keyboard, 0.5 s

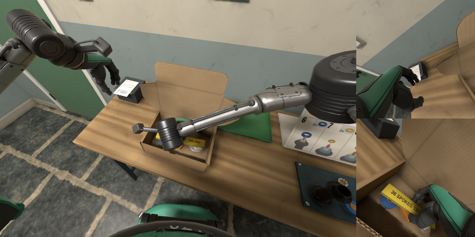R 5 468 265, 9 100 -3, 23 1 97, 28, tips 15 25 125, 24 68 125, 7 68 126, -10 43 56, -22 42 51. L -227 289 366, 0 100 0, -8 0 -100, 38, tips 15 -21 124, 23 -73 125, 6 -73 125, -10 -40 66, -21 -39 60. Base. Head 5 45. Camera 507, -1 79 62, 100 1 0

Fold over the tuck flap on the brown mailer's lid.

R> r60 z10 thumb 0 -6 0 index 0 4 0 middle 0 4 0 ring 1 -2 5 little 0 -2 5 L> x1
